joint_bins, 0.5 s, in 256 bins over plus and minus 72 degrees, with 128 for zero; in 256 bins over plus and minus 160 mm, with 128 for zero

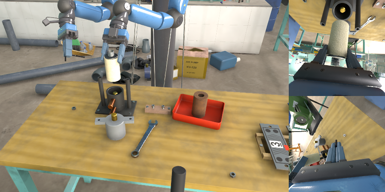R joints 3 9 105 22 -79 -160, 609 -162 225, 58 34 -74, -18 -84 -52, 5. L joints -26 11 103 -29 -76 35, 611 68 247, 72 16 -67, -21 98 0, 58. Torso joints 831. Base. Camera 1307 555 662, -73 -36 -58, -43 90 -2

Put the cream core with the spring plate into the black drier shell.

128 128 128 128 128 128 0 128 124 114 125 143 137 129 128 128 128 128
